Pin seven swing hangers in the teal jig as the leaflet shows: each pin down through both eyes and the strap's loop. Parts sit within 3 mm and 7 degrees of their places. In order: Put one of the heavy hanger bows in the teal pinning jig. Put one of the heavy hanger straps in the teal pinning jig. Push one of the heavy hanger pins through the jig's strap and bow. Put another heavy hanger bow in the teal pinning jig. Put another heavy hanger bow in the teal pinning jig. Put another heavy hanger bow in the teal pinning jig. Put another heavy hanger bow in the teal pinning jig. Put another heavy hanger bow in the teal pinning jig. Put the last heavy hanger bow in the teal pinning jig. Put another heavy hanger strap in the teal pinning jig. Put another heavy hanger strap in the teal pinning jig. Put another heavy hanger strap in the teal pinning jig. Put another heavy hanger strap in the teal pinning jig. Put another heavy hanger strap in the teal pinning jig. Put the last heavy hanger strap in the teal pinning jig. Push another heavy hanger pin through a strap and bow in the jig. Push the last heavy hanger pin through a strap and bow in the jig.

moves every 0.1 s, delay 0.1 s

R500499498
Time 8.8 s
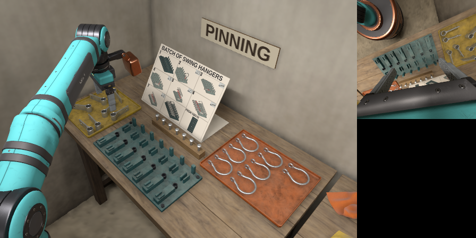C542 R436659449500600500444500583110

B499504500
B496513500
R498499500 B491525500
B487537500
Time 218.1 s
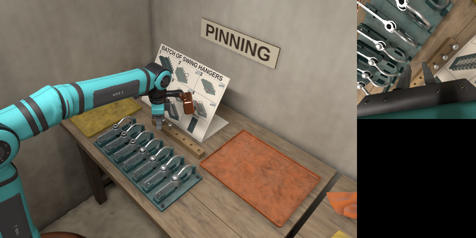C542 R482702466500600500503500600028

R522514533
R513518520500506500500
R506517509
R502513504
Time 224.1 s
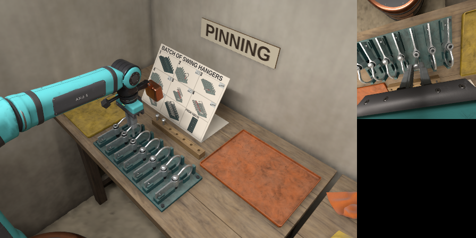C542 R455692451500600500432500573016

R497508498
R499504499
hold
hold
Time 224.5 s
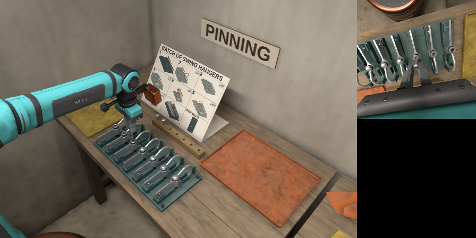C542 R454695451499600500431500573016

hold
R499501499501500499500
R499504499502499499500
R499508499
R500510499
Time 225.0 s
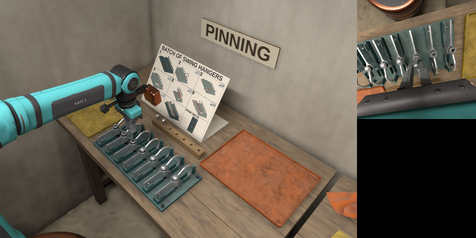C542 R454697451500600501431499573016

R500514499
R500518499
R499521499
R499521499
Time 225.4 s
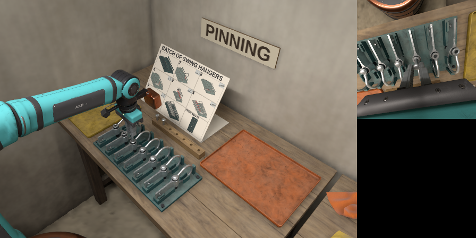C542 R454702451500600502431499572016

R499519499
R500516499
R500514499
R500511499
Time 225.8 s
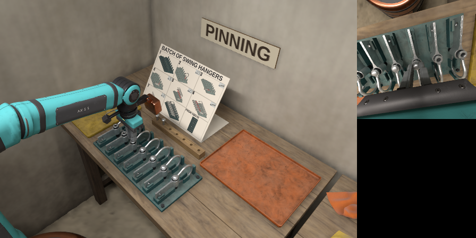C542 R454708451500600502431499572016

R499507499
R499503499
hold
hold
R499500499500500500515
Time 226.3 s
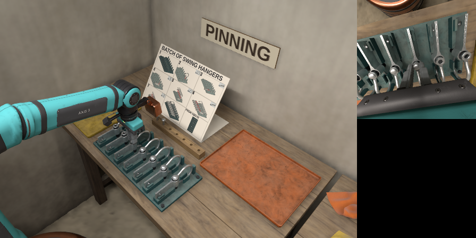C542 R454710451500600502431499572016

R499500499500500500512
hold
hold
R500495500
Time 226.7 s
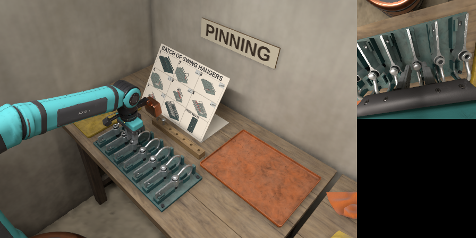C542 R454711450500600502431499572028

R500489500
R503484504500499500500
R509482511500497500500
R518484521500488499500
